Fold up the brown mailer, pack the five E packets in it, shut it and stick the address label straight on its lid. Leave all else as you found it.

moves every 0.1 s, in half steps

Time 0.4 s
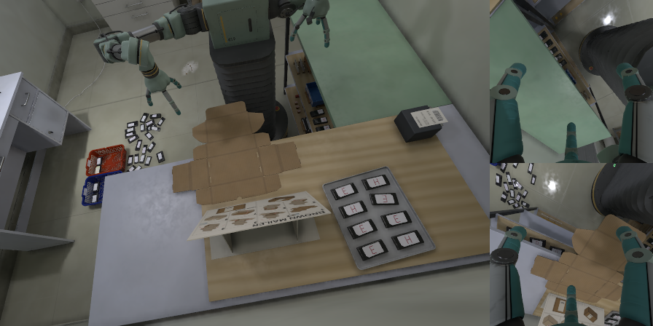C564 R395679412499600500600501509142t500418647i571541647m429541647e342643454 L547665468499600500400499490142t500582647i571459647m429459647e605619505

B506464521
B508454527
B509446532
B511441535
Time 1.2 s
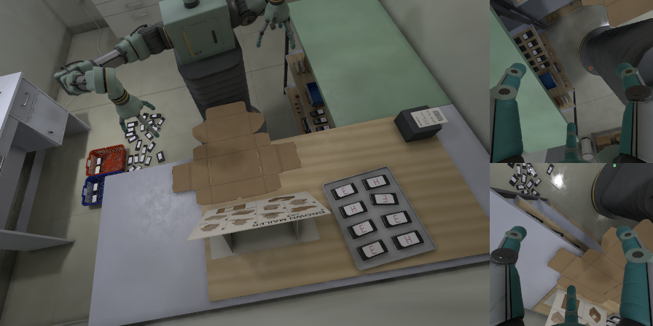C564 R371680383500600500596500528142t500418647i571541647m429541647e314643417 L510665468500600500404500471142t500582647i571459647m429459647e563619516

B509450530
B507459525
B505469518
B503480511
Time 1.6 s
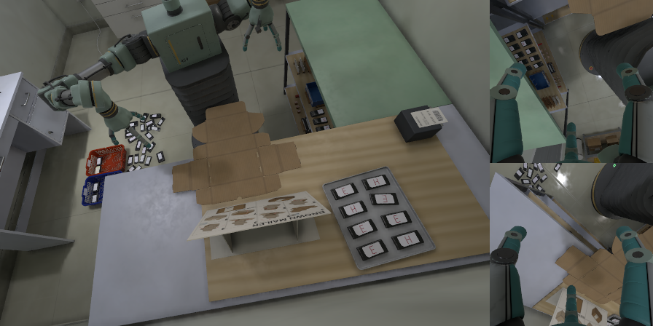C564 R364680372500600500594500535142t500418647i571541647m429541647e305643400 L497665466500600500406500465142t500582647i571459647m429459647e545619518

hold
hold
hold
hold
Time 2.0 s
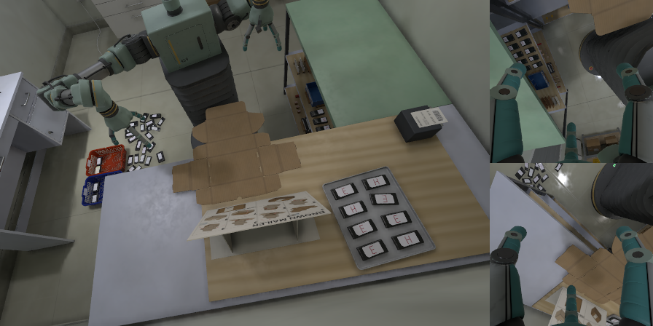C564 R366679373500600500594500535142t500418647i571541647m429541647e304642399 L498665467499600500407499464142t500582647i571459647m429459647e543620518

hold
hold
hold
hold
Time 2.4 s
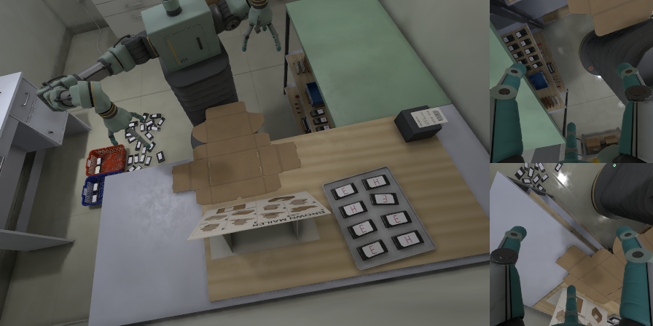C564 R364679372500600500594500535142t500418647i571541647m429541647e304643399 L497665467500600500407500464142t500582647i571459647m429459647e543619518

hold
hold
L501498502
L503498500498496501500
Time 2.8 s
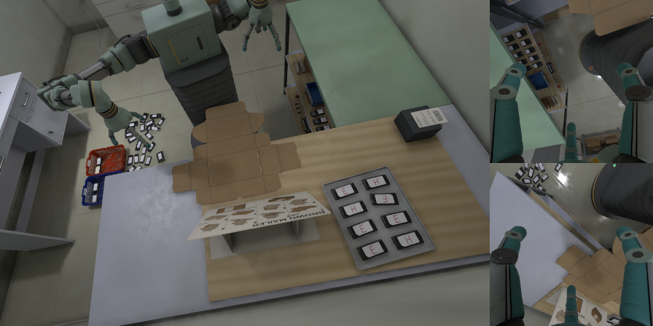C564 R365679372500600500594500535142t500418647i571541647m429541647e304643399 L497665467500600500407500464142t500582647i571459647m429459647e543619518

L506498501498494504500
L511498501497490505500
L517498502495486507500e505518522
L523498500493482511500e504522530
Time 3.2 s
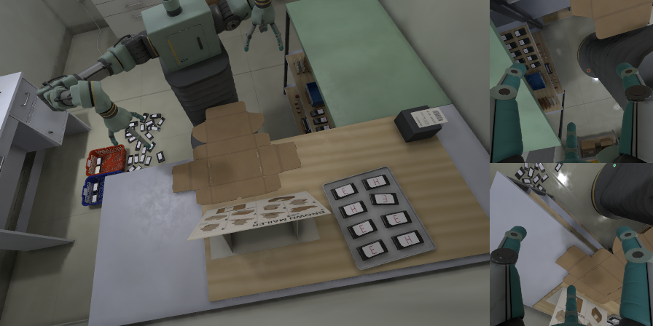C564 R365679372500600500594500535142t500418647i571541647m429541647e304643399 L499665466497600498409496459142t500582647i571459647m429459647e544622520

L527500499493478513500e506530536
L530502496491476515500e509538537
L533506496491474518500e510548538
L537508496491472520500e510556538
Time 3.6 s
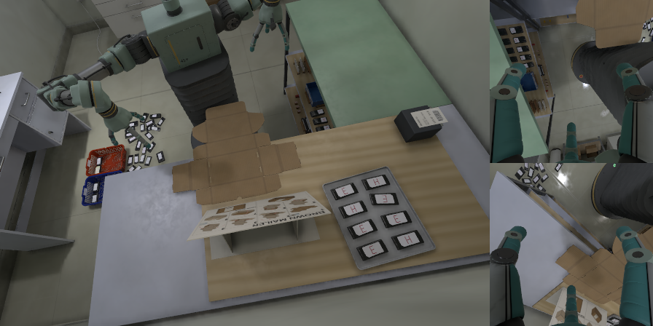C564 R365679372500600500594500535142t500418647i571541647m429541647e304643399 L504666465488599492417485447142t500582647i571459647m429459647e545628527

L542514495490470523500e512568537
L542518492490468526500e512576534
L542524489490468529500e510580528
L542530485489470532500e509588524
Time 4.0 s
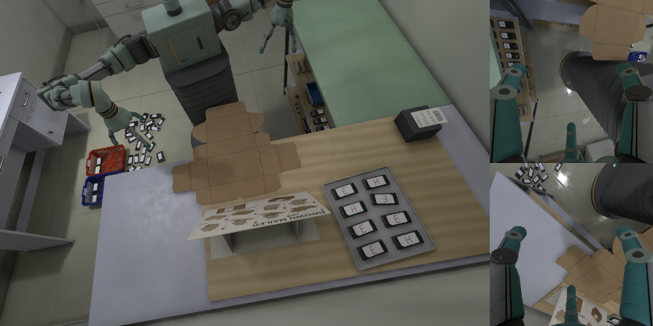C564 R365679372500600500594500535142t500418647i571541647m429541647e304643399 L511669463475595483431470434142t500582647i571459647m429459647e547640533

L539536479491472533500
L533544471492474535500
L527552463494476538500e507608484
L519556454496480537500e506608475
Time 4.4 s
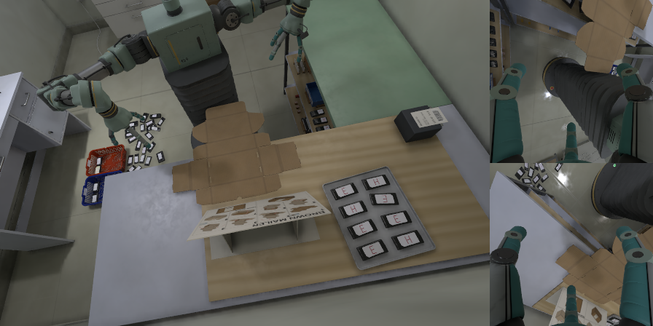C564 R365679372500600500594500535142t500418647i571541647m429541647e304643399 L516677458458587474450454427142t500582647i571459647m429459647e549658534

L510560443497484538500e503606456
L496562431499488537500e501604438
L483564421503494536500e499602422
L469562410504498533500e495596404
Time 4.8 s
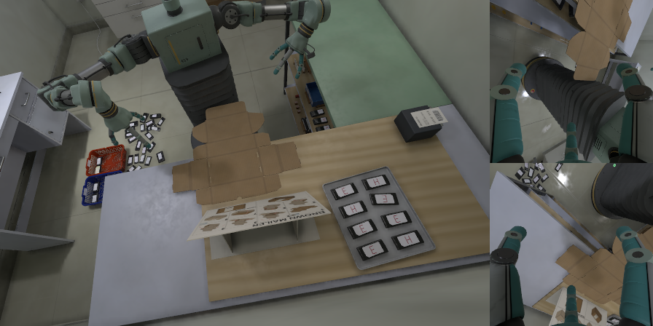C564 R365679372500600500594500535142t500418647i571541647m429541647e304643399 L516687446442576471466445424142t500582647i571459647m429459647e549676525

L453558400505504529500
L436552392507508525500
L421546389509514521500
L410538388511516514500e475542354
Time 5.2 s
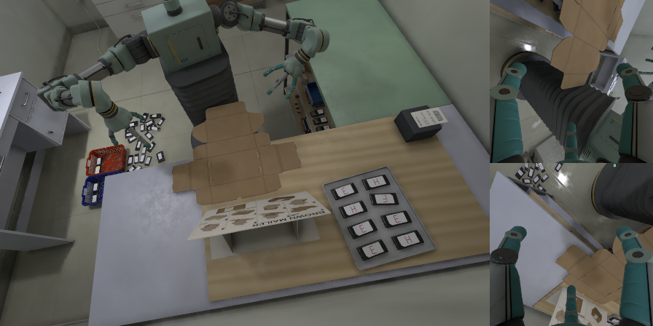C564 R365679372500600500594500535142t500418647i571541647m429541647e304643399 L505696428430568479470444423142t500582647i571459647m429459647e547689505

L397532388511518507500e469522350
L391526390510520500500e465502348
L385520395509522492500e458488346
L385516402509522485500e452474348
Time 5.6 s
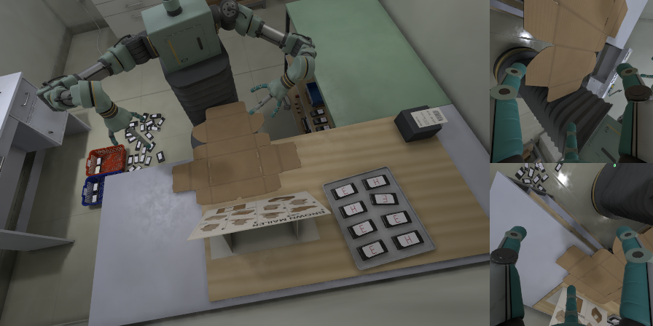C564 R365679372500600500594500535142t500418647i571541647m429541647e304643399 L487701410428569492460450423142t500582647i571459647m429459647e541691480

L385512411508522478500e446460353
L389508420507522474500e442448364
L397506429506520469500e438436372
L406504437502518465500e436430385
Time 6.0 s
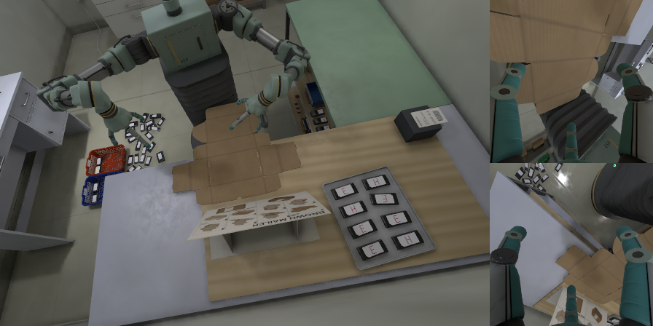C564 R365679372500600500594500535142t500418647i571541647m429541647e304643399 L469703396439579504444461427142t500582647i571459647m429459647e532683456

L416504444500516462500e433422395
L426502449499514460500e432418406
L440500454496512460500e431420417
L451498458495510458500e434418430
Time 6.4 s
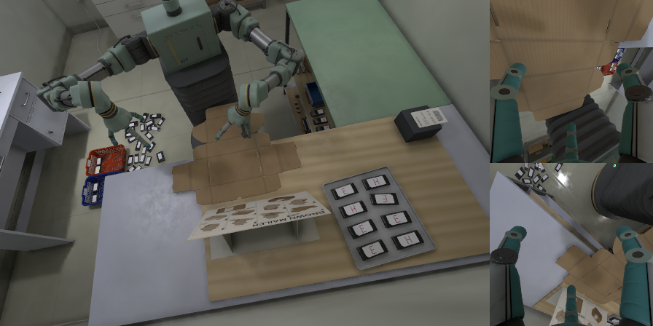C564 R364679372500600500594500535142t500418647i571541647m429541647e304643399 L457704387459591508430475433142t500582647i571459647m429459647e521670440

L463496463493508459500e433424439
L472496466491506461500e439428449
L481492469491504463500e441432458
L486492473491504466500e444438465
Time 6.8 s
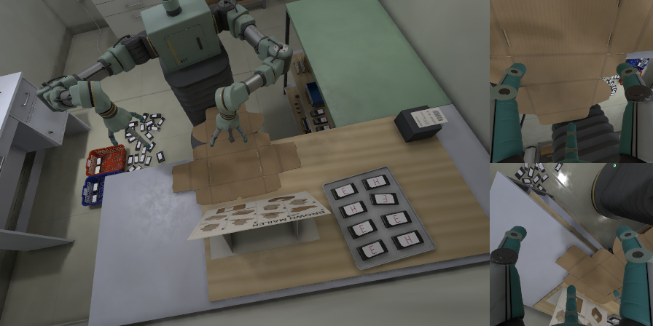C564 R364680372500600500594500535142t500418647i571541647m429541647e303643399 L453704381481598506424489436142t500582647i571459647m429459647e511658431

L491488476492504471500e448444470
L494488479493502475500
L499488483492502478500
L500492487493500482500
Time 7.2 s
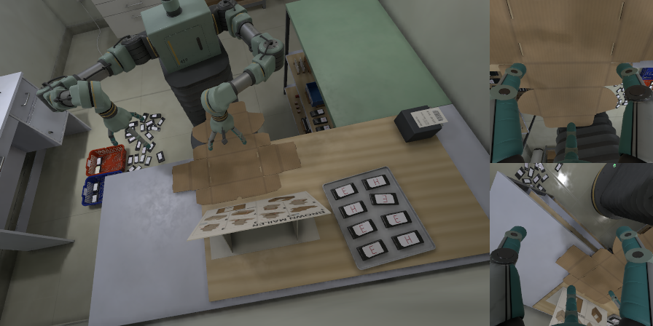C564 R365679372500600500594500535142t500418647i571541647m429541647e304643399 L452703377496600502422498438142t500582647i571459647m429459647e504650428

L501492492496500488500
L502494496497500493500
hold
hold
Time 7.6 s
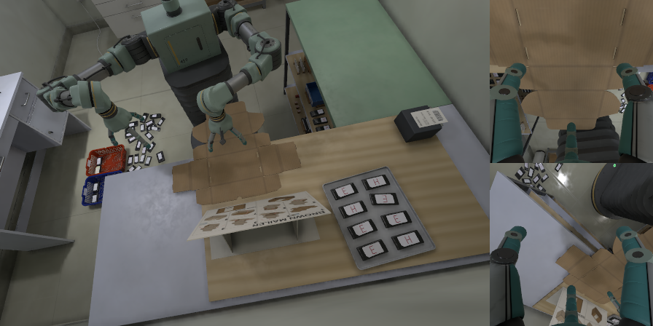C564 R365679372500600500594500535142t500418647i571541647m429541647e304643399 L452703376500600500422500438142t500582647i571459647m429459647e501647427

hold
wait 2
L499496506
L501494507
hold
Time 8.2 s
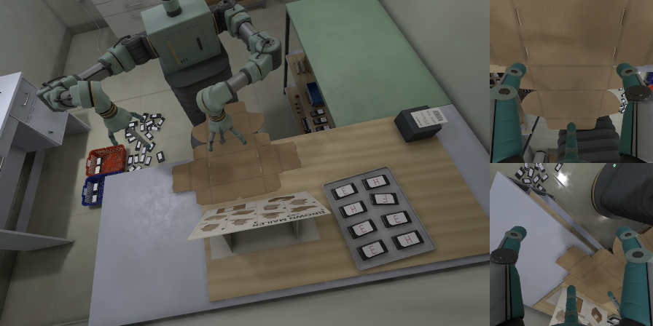C564 R365679372500600500594500535142t500418647i571541647m429541647e304643399 L452702376500600500422500438142t500582647i571459647m429459647e501647427

hold
hold
R501498502t500501500i499500500m501500500 Lt500499500i499500500m501500500
R506498498496492498500t500509500i492496500m508496500 L501506502t500491500i492505500m508505500
R511502491491484495500t500512500i490494500m510494500 L500516503t500488500i490506500m510506500
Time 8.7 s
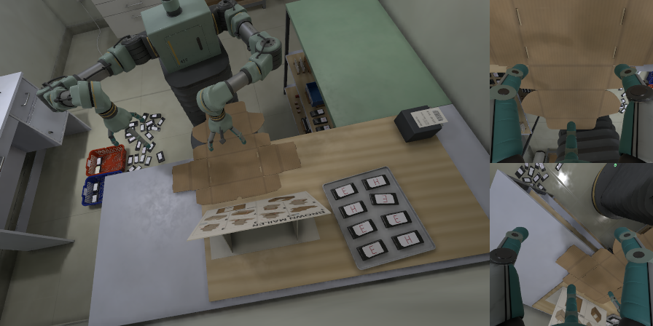C564 R365680372500600499593500537136t500424647i566538647m434538647e304643399 L452703376500600500422500438137t500576647i566462647m434462647e502647427

R521504478481466492500t500511500i491494500m509494500 L501534504t500489500i490506500m510506500
R529510466473452489500t500508499i491495499m509495499 L501550504t500494502i491505503m509505503
R536512456465440485500t500506500i491495500m509495500 L501564504t500503500i499501500m501501500
R540514450462432482500t500505500i491495500m509495500 L501572504t500502499i500500499m500500499
